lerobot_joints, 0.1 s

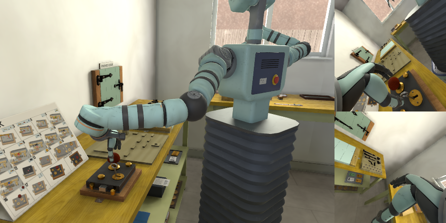R joints -13 98 41 114 122 -94 55, 365 -423 416, 0 0 -100, 100 0 0, 81, tips 13 -10 103, 18 89 104, 3 90 105. L joints -41 53 53 64 154 -124 -56, 51 651 129, 11 -15 -98, -75 64 -18, 57, tips 13 -5 105, 20 -75 105, 6 -75 105. Torso joints 392. Base. Camera -632 953 478, 77 -59 -27, -60 -80 2
{"right_j1.pos": -13.3, "right_j2.pos": 98.0, "right_j3.pos": 41.4, "right_j4.pos": 114.3, "right_j5.pos": 121.5, "right_j6.pos": -93.6, "right_j7.pos": 54.8, "right_grip.pos": 100, "right_thumb_x.pos": 12.6, "right_thumb_y.pos": -10.3, "right_thumb_z.pos": 103.3, "right_index_x.pos": 17.8, "right_index_y.pos": 89.0, "right_index_z.pos": 104.3, "right_middle_x.pos": 3.4, "right_middle_y.pos": 89.6, "right_middle_z.pos": 105.3, "left_j1.pos": -40.8, "left_j2.pos": 53.2, "left_j3.pos": 53.3, "left_j4.pos": 64.0, "left_j5.pos": 153.9, "left_j6.pos": -124.3, "left_j7.pos": -56.3, "left_grip.pos": 71, "left_thumb_x.pos": 12.5, "left_thumb_y.pos": -5.0, "left_thumb_z.pos": 104.6, "left_index_x.pos": 20.0, "left_index_y.pos": -74.6, "left_index_z.pos": 105.2, "left_middle_x.pos": 5.6, "left_middle_y.pos": -74.6, "left_middle_z.pos": 105.2, "t1.pos": 391.5, "forward.pos": 0.0, "left.pos": 0.0, "turn_left.pos": 0.0}

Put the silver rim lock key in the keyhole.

{"right_j1.pos": -13.3, "right_j2.pos": 98.1, "right_j3.pos": 41.5, "right_j4.pos": 114.2, "right_j5.pos": 121.7, "right_j6.pos": -93.7, "right_j7.pos": 54.8, "right_grip.pos": 100, "right_thumb_x.pos": 12.6, "right_thumb_y.pos": -10.3, "right_thumb_z.pos": 103.3, "right_index_x.pos": 17.8, "right_index_y.pos": 89.0, "right_index_z.pos": 104.3, "right_middle_x.pos": 3.4, "right_middle_y.pos": 89.6, "right_middle_z.pos": 105.3, "left_j1.pos": -45.7, "left_j2.pos": 49.5, "left_j3.pos": 59.9, "left_j4.pos": 74.3, "left_j5.pos": 149.6, "left_j6.pos": -117.6, "left_j7.pos": -50.5, "left_grip.pos": 74, "left_thumb_x.pos": 12.6, "left_thumb_y.pos": -3.3, "left_thumb_z.pos": 104.5, "left_index_x.pos": 19.9, "left_index_y.pos": -75.9, "left_index_z.pos": 105.1, "left_middle_x.pos": 5.6, "left_middle_y.pos": -75.9, "left_middle_z.pos": 105.2, "t1.pos": 390.5, "forward.pos": -0.1, "left.pos": -0.2, "turn_left.pos": 0.0}
